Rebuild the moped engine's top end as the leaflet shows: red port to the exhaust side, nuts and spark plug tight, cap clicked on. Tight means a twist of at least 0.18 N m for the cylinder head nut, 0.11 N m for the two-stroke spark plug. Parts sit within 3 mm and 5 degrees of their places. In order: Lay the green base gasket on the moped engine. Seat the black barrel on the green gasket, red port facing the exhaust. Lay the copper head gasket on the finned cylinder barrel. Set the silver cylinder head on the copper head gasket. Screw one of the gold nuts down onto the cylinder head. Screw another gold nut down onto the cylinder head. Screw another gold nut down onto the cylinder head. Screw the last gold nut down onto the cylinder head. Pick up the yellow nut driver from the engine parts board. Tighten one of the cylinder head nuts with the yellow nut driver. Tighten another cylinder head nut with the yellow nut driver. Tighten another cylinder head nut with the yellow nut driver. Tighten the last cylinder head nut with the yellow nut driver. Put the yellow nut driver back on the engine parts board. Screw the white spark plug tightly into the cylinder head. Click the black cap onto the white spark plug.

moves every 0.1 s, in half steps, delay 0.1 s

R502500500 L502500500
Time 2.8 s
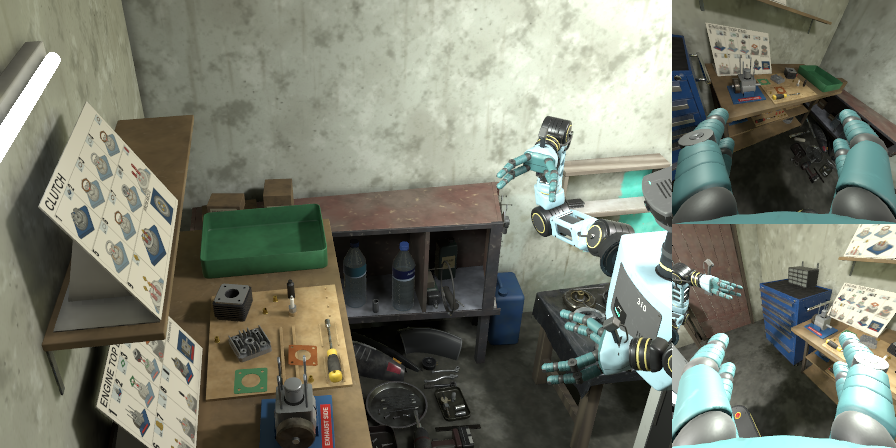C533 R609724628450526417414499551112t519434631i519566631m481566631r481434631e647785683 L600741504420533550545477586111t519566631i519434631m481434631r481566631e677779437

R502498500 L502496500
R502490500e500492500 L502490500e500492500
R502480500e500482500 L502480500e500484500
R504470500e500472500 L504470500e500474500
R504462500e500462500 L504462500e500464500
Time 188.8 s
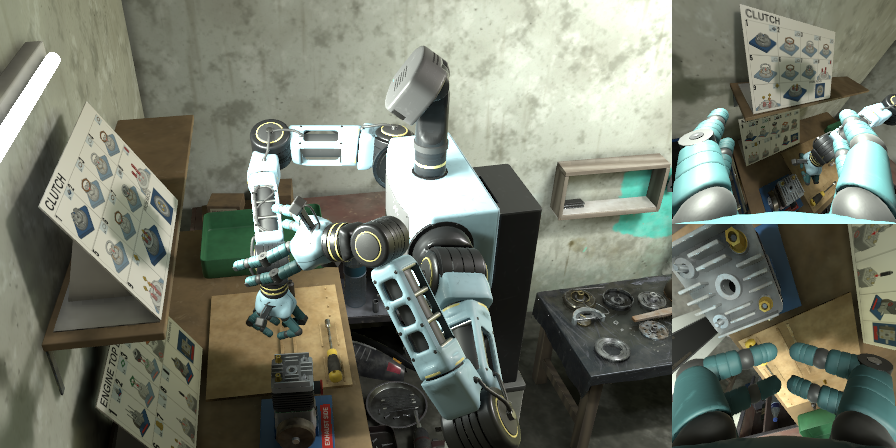C533 R458768551496600507404494526014t519485608i519514608m481512608r481487607e458684618 L465666490418532547541477588111t519566631i519434631m481434631r481566631e546705428

R467532648506422552500m500503501r500497501e547504643
R467536646511416551500e567540656
R468542644517414546500e593564664 Le500500500
R466548644525412535500e616568657
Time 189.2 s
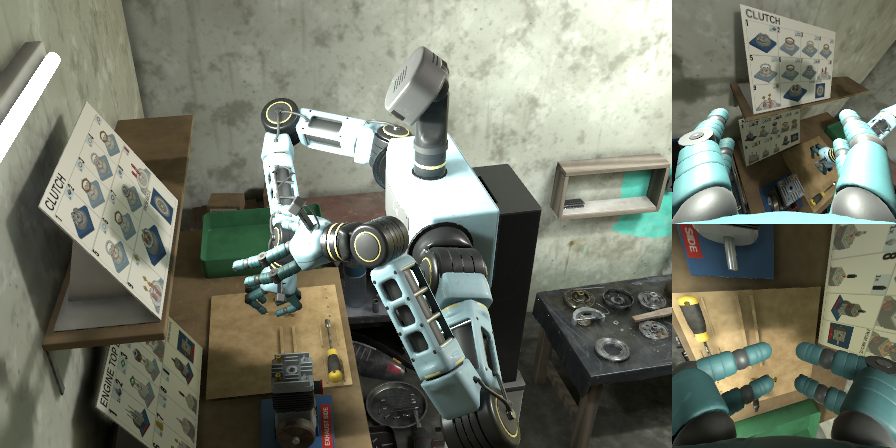C533 R450773577465594499409465479020t519482609i519518609m481518609r481482608e468686648 L465666490418532547541477588111t519566631i519434631m481434631r481566631e546705428

R465554647533412521500e627558635
R465560647539412506500e622542606
R462564643543412492500e600526574
R462572639543414478500e563514541
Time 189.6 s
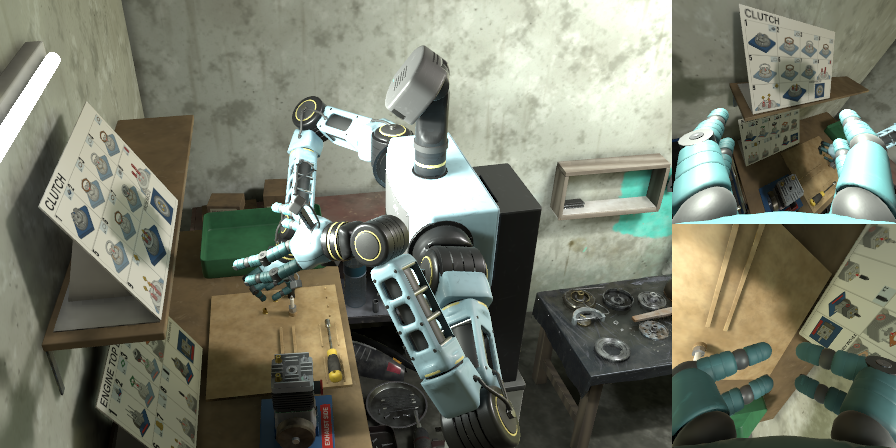C533 R444782600457590494435464433020t519482609i519518609m481518609r481482609e487694667 L465666490418532547541477588111t519566631i519434631m481434631r481566631e546705428

R460578631540414466500e524510515
R461588621533420461500e491512493
R465596608525426460500
R472602585517436467500
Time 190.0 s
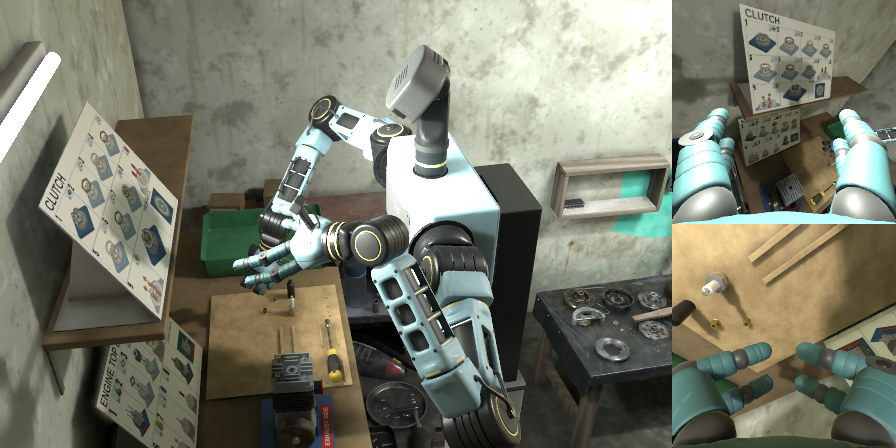C533 R438796621476597498469491405020t519482609i519518609m481518609r481482609e489696668 L465666490418533547541477588111t519566631i519434631m481434631r481566631e546705428

R481600563513448476500e454542458
R489590538508464487500e466548462
R497574519505476493500e475544467
R501548508
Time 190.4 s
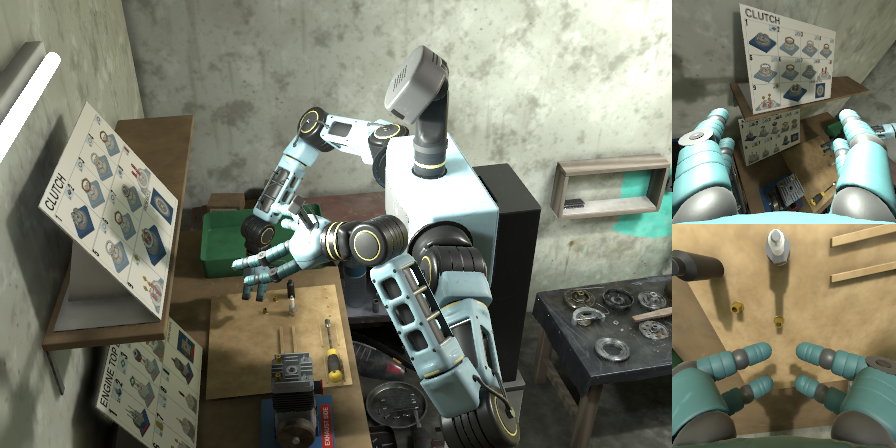C533 R435812632490600500496499400020t519482609i519518609m481518609r481482609e482703662 L465666490418533547541477588111t519566631i519434631m481434631r481566631e546705428

hold
hold
R502502500
hold
